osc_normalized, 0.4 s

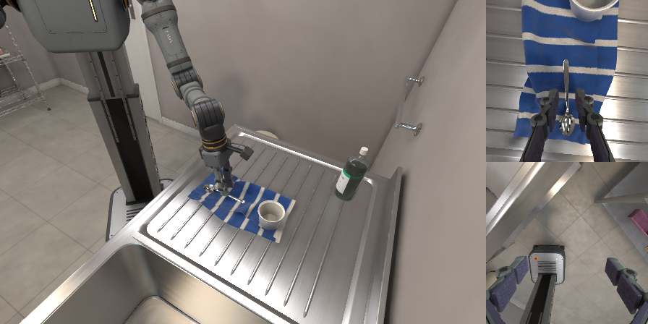R 642 -216 200, 0 0 -100, 0 -100 0, 106. L 560 350 47, 14 17 -97, 79 -62 1, 25. Camera 1059 226 601, -71 24 -67, 28 96 5

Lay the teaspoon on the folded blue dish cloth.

[0.000, 0.000, 0.000, 0.000, 0.000, 0.000, -1.00, 0.125, -0.299, 0.337, 0.057, -0.065, -0.282, -0.48]
